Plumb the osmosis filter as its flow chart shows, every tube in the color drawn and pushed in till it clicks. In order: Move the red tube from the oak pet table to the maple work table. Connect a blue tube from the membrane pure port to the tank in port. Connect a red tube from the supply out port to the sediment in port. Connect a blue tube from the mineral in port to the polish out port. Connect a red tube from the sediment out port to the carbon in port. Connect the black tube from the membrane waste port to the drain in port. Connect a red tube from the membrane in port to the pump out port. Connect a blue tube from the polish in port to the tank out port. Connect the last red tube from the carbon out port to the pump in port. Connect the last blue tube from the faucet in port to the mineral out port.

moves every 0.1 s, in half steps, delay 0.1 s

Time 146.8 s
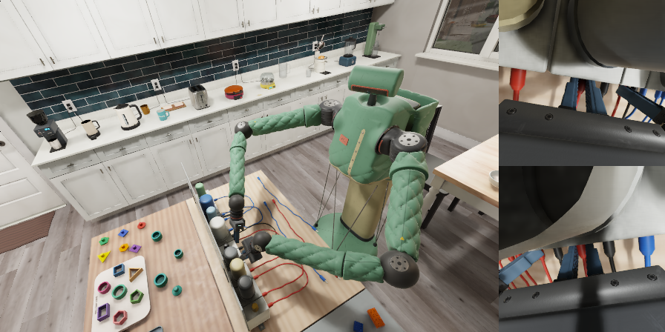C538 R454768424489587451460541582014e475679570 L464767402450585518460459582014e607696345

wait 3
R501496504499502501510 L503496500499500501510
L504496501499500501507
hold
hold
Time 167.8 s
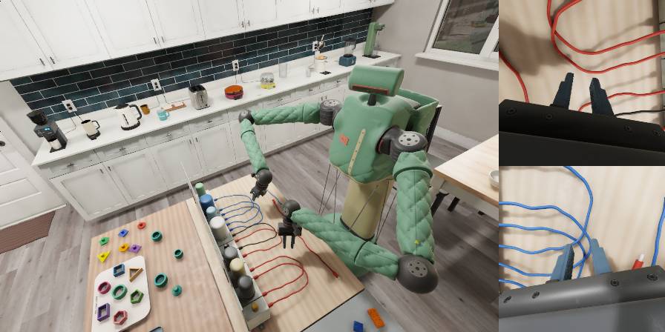C538 R485763496470594519571508570028e479678604 L527762405492593465401490496028e625696337

R575504514504534496500 L604504444502468493500
R572504514504534493500 L603504445500468494500
R571504513504534493500 L601504447500470494500
R568506513503532494500 L600504448502470493500
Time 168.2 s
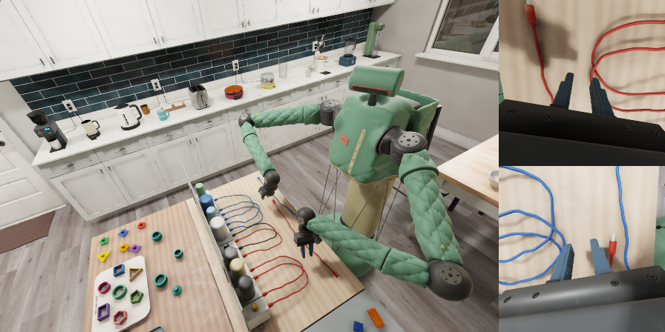C538 R501764498480594528586503551028e479683601 L549764392504594466404494474028e646695332

R556504512501526496500 L597502448502470493500
R539502512501518496500 L594502451503472494500
R524500507501512499500 L581502458501476496500
L557500470500482497500
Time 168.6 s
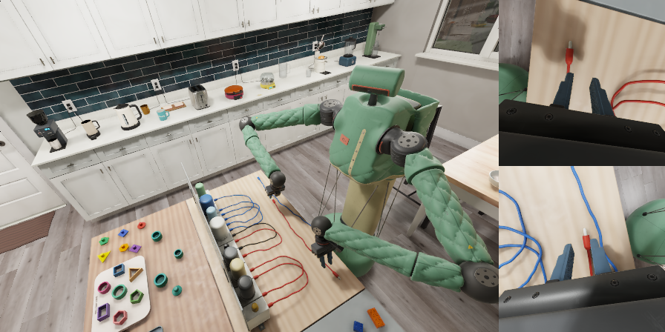C538 R512765500488594532594500534028e479687599 L571765380515594470412499452028e667691330

L531500486500490497500
L513498496
hold
hold
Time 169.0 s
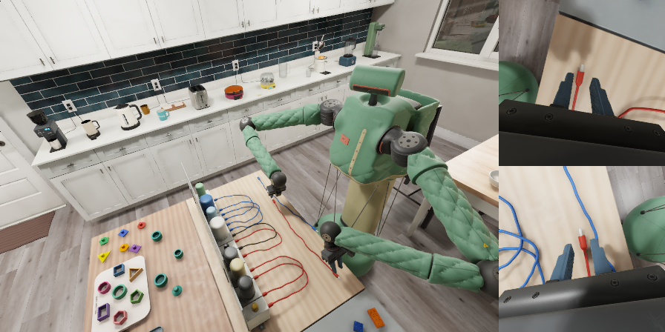C538 R512765500488594533594500534028e479687599 L574765378518594471414500449028e670690330

hold
hold
hold
R500498506 L500498506
hold
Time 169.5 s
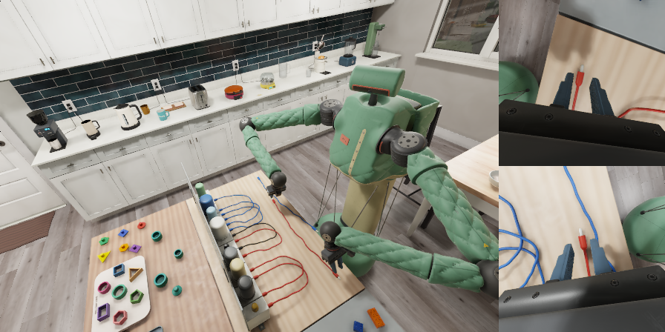C538 R512765501488594533594500534028e479687600 L574765378518594471414500449028e670690330

hold
L500496503
hold
R500500503
R500508503499500499500 L501508501
R500520503 L500520503
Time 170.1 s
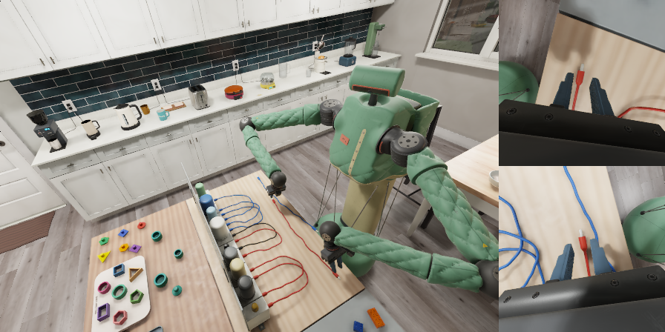C538 R511766501488594532594500534028e479687600 L574766378518594471414500449028e670690330

R501536501 L501536504
R500546500500502500500e500518486 L500544503
R500546500 L501546501
R501536501 L501534501
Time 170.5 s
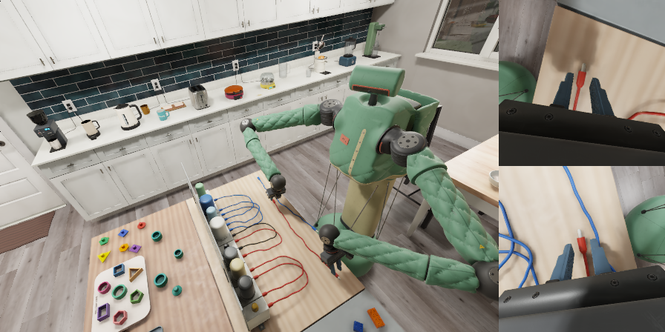C538 R511774501489594533594500533028e480691599 L574774379518594471414500449028e669694331

R503524503 L501522504
R500512503 L501512504
R500504503 L501504501
R501500501
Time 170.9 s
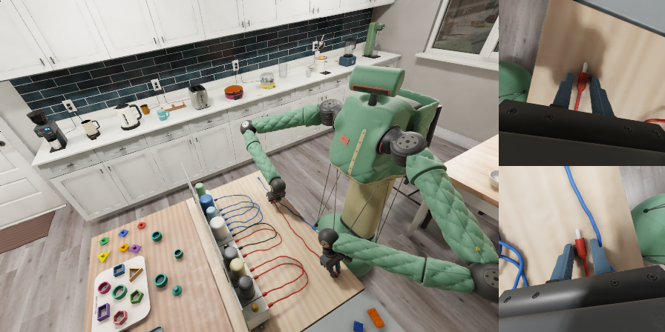C538 R511779501489594533594500533028e480693598 L574779379518594471414500449028e669695331

hold
R501498501500500500472 L500496503500500500472
hold
hold
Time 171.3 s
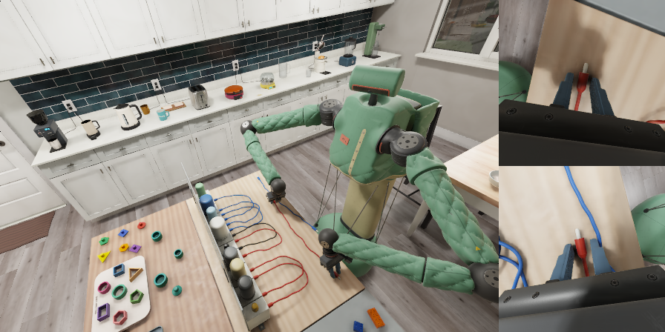C538 R511779501489594533594500533018e480693598 L574779379518594471414500449014e669695331

L501498501
hold
hold
R497488500497496500500 L499486501501504501500
R493474498494488500500 L494472500501512504500
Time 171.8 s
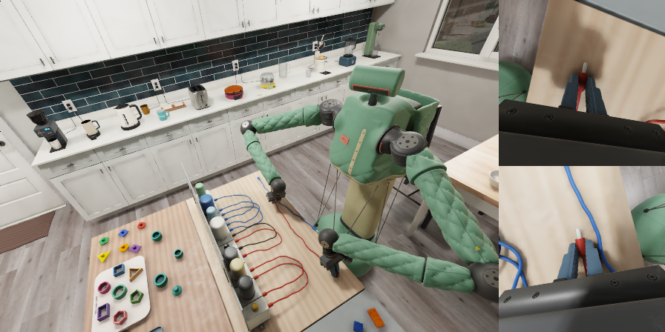C538 R511779501489594533594500533014e480693599 L574779379518594471414500449013e669695331

R489452494492480500500 L487452496504520507500e510472493
R485438490489472500500 L482438493508528509500
R472436477489468500500 L469436485508532509500
R461444463489464500500 L456444481508536509500
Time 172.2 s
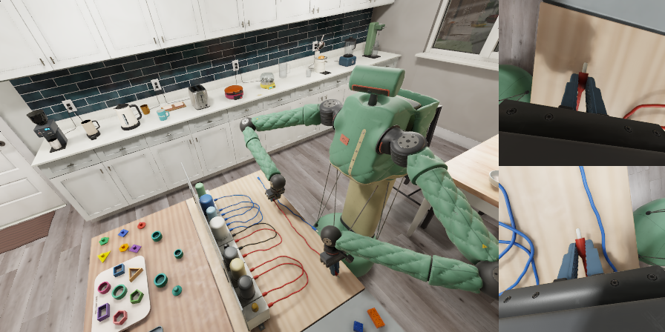C538 R507767498484596523586503551014e480686602 L570767376507596473406497466013e673688330

R450458443489464500500 L442458475508536509500
R442466431489464500500 L434470469507536507500
R438470424487464498500e489474466 L428474466507536507500
R438472421487462498500e489476463 L428474466507536507500
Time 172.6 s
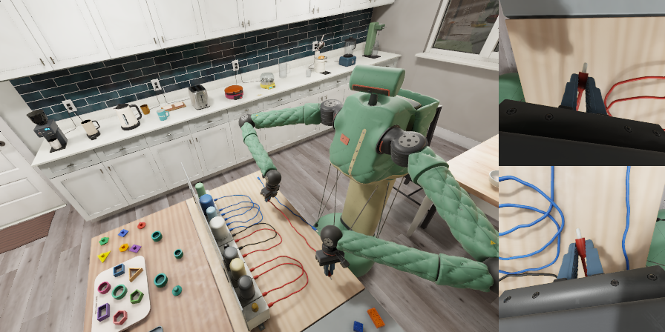C538 R497761486480597512572506569014e478680598 L559761371496597477401494489013e672685329

R448476420490464498500 L430474470507536507500
R456478414490462498500 L427474473507538507500e465494498
R470486409492464500500 L427480482507536507500e453498501
R481494399491464503500 L422486492504536507500e448502500
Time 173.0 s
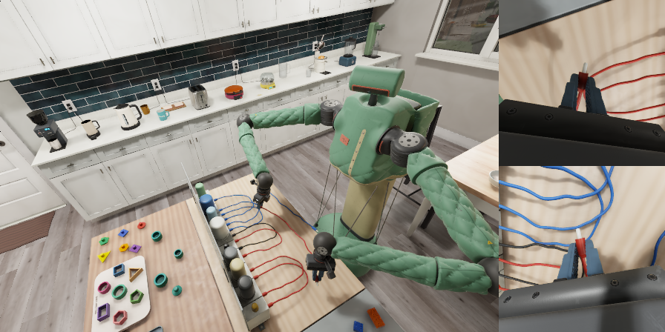C538 R486756468480598500551510585014e476677588 L543757364487598485402489515013e667684329

R489500394493462504500 L419494503501538507500e436510503
R491502392494462506500 L415498510501538507500e428514506
R491504392493462507500 L413500514500538508500e428520509
R492504394493462507500 L416504514497536508500
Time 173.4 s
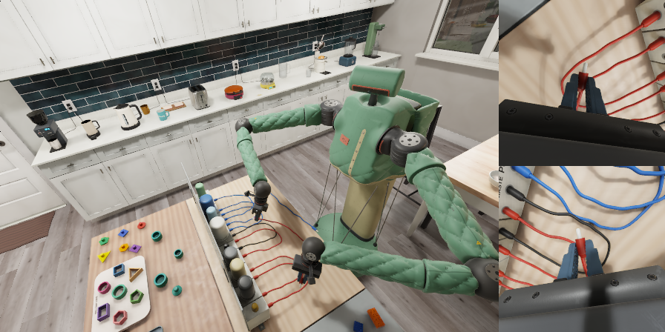C538 R483757445479597490526515595014e474677570 L525757364479597492410484540013e654686329

R493506395494464508500 L418506516497534508500
R493506395493464510500 L418508516497534511500
R493506392491464508500 L419510514497536511500
R493506395493464507500 L422512514497536511500
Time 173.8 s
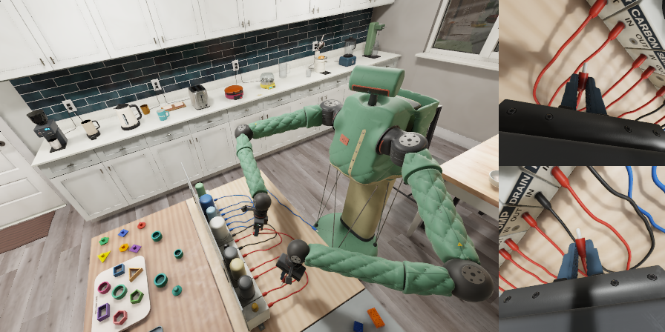C538 R481759422477595480499520598014e476679553 L508759367471596497425479562013e642689332

R492510402491464508500 L430516512498534513500
R489516414490464507500 L443522507498534513500
R486526436490466507500 L460526505498532513500
R484532457490470507500 L472526502498528513500
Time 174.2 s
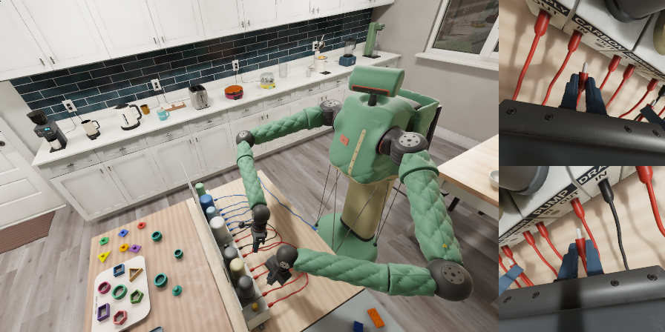C538 R479763400480593468469525592014e478682541 L493765368462592505448474581013e635693334

R486528477493478507500 L483520503498520510500
R490518490494486506500 L491510503500512506500
R497508497 L497502503
R500502503497498500500
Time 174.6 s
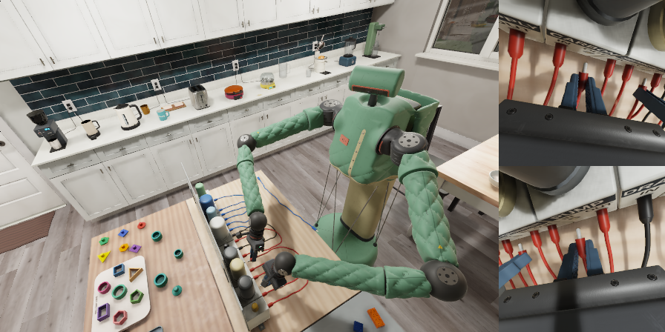C538 R476768396480590462458527587014e479685540 L490768368458591509457472586013e635695335

hold
hold
R499496499 L497496500499500501500
R494496497 L493496498
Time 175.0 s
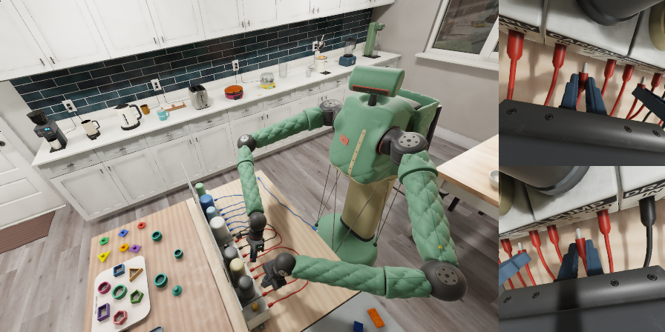C538 R476768396481590461457528586014e479686540 L490768368458591509457472586013e635695335

R489496494501500499500 L489496497
R483496494 L485496495
R482496493 L482496493
R483496494 L480496491
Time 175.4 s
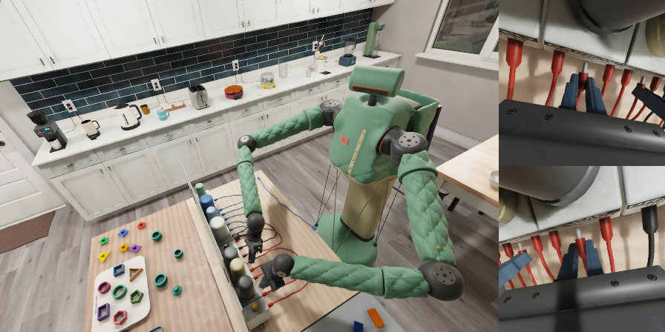C538 R473768395481591462458527586014e479686538 L487768367458590508458472586013e632695335

R483496494 L482494493e470502509
R480498494 L482496493e470502509
R480496494 L482496493
R480496494 L482494493499500501500
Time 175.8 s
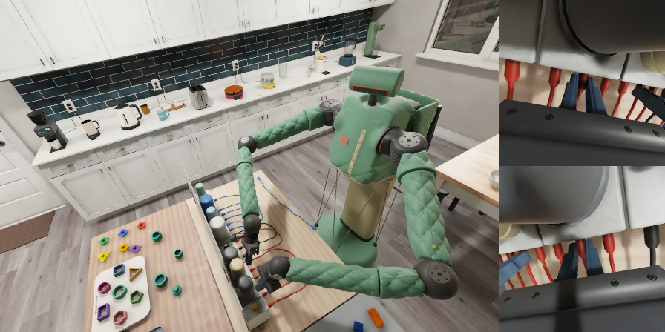C538 R470768393482591462457527586014e480686537 L484768365458591509458472586013e629695336

R479496493 L479496490
R476496490 L478496488
hold
hold
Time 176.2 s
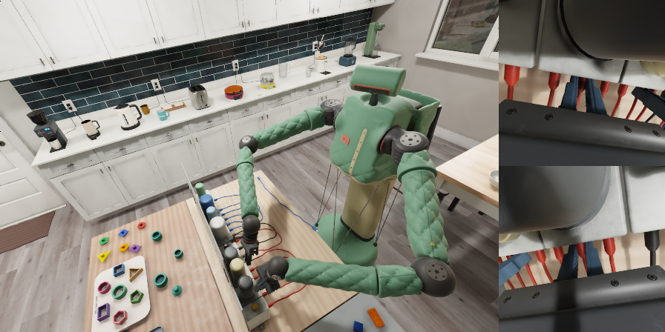C538 R470768393483592463458527587014e480687535 L484768365460591509458472586014e627695337

R493496498 L494496497
R506496506 L506496503
L507494504
R501496504 L503494503
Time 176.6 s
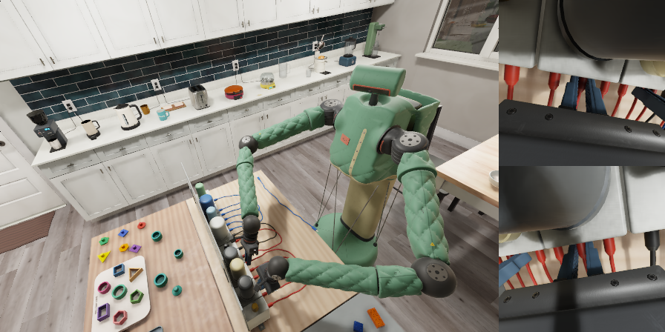C538 R470768393482591463457527586014e480686537 L483768365459591509458472586013e629695336

hold
hold
hold
hold
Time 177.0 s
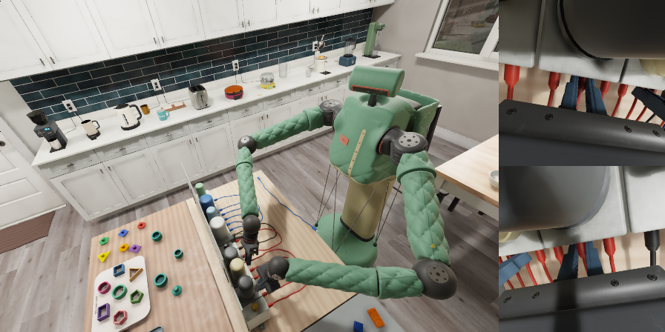C538 R470768393482591462457527586014e480686537 L483768365459591509458472586013e629695336

hold
L504492501
hold
L506492503
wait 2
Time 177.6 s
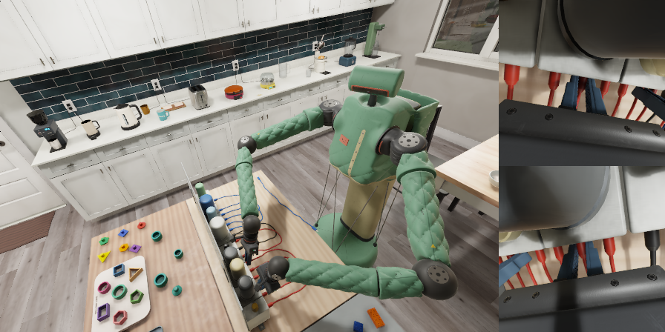C538 R470768393482591462457527586014e480686537 L483768365458590509458472586013e629695336

R501496504499502501510 L506492503499500501510
hold
hold
hold
R501494504500502500477 L501494501500496500477
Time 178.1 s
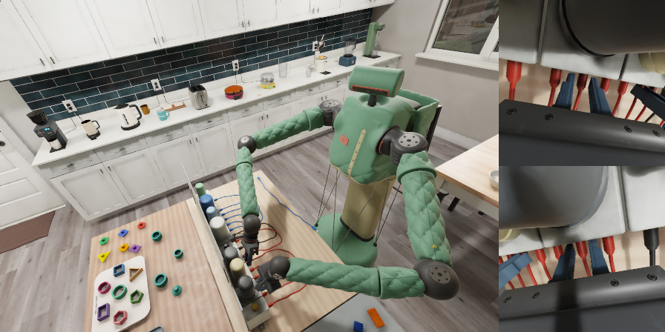C538 R470768393481591462458528586024e480686537 L484767365458590508458472587023e630695336

R501490504501506501500 L501492501500492500500
R501480507501512501500 L504480499497486500500
R503466514501520501500 L510468499496480499500
R504450524503526503514 L517454497496472499514
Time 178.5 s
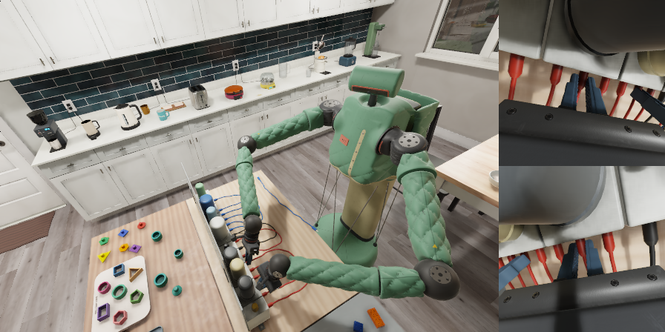C538 R470767393479591464464526589015e480685537 L485767365458591504450474583014e630694335

R504436535506532503500 L526440498496468499500
R508440554504532501500 L534452512494468497500
R510476568504530501500 L536476529494468497500
R507498585506528500500 L542498543496468496500
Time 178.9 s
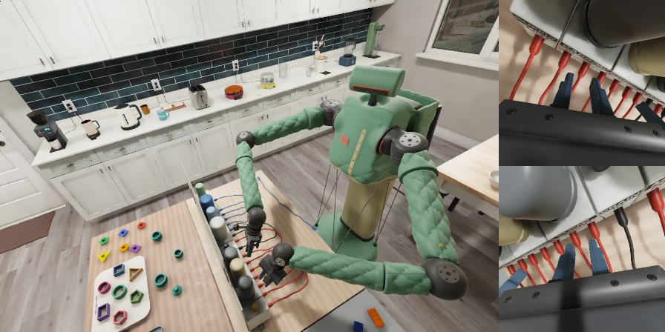C538 R472758404470591473483523596028e478679542 L491757367460591491433477570028e633690334

R508504598506528500500 L549506550497468494500
R511504606506528500500e490500559 L553506558497468494500
R514502609506526500500e492498564 L557502562496468496500
R515500611504526499500e493500565 L558500563496468496500
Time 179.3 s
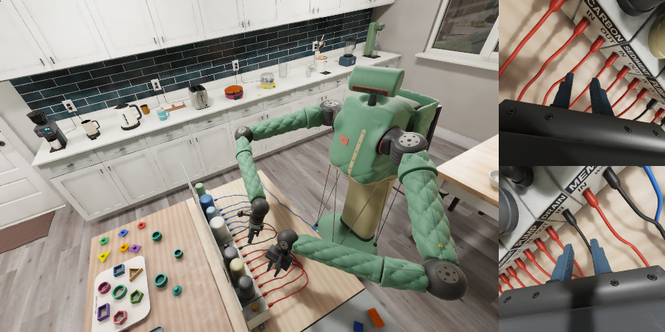C538 R474759424466592483502519598028e475677556 L502759378466592481417480552028e634692334

R515502613504528499500 L558502563497468494500e480514508
R514502612504526499500 L556504560497470494500
R514504612506526500500 L556502560497468494500
R512506611507528499500 L556504560499468496500
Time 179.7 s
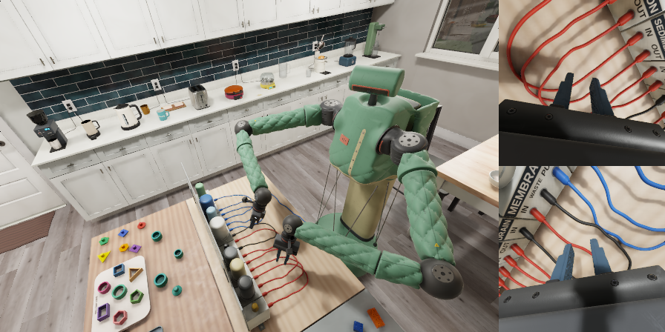C538 R477760450463593493524516596028e474677573 L515760392476593471406485530028e631695335

R514504609506528497500 L556504560499470496500
R514502612506528497500 L557504562500468494500
R514502612504526499500 L557502562499468493500
R514504612504526499500 L557502562499468493500
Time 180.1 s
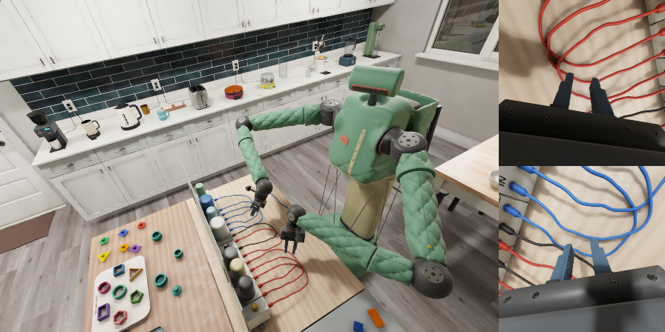C538 R479761474464593504543513590028e476677590 L527761405487593466401488507028e627700338

R514504612506526497500e513498577 L556502560500470494500
R514504612506528497500 L557504559500468494500e473528518
R514502609506528497500 L557504559500468494500e466506514
R514502609504528496500 L557504562500468494500e456480509
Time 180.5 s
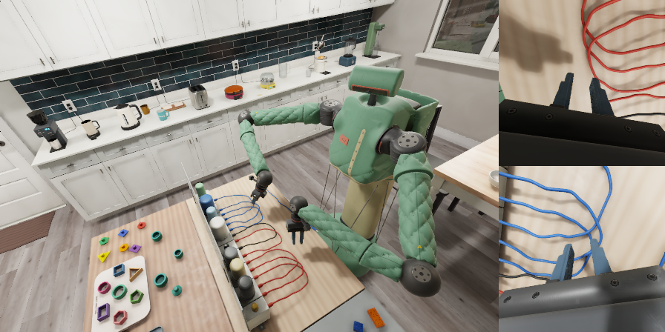C538 R481762494467594512558510581028e480677607 L537762416497594465401492487028e622704341

R514502609503526497500 L557504559500468494500e452466508
R514504609503526497500 L557502559501470496500e453464509
R514504609504526496500 L557502559501470496500e453464509
R514502609504528496500 L557504559503468494500e450462512
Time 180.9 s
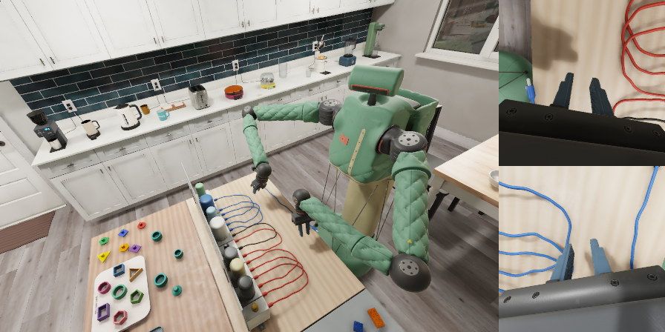C538 R484763517473594520572506569028e487676627 L549763428507594466406495465028e613697342

R515502608504528496500 L557504559503468494500e449460513
R515502608504526496500 L557504556503468494500e452460513
R515502605503526497500 L553502552503472497500e466484514
R515500602503526497500 L539502540503478497500e480502511
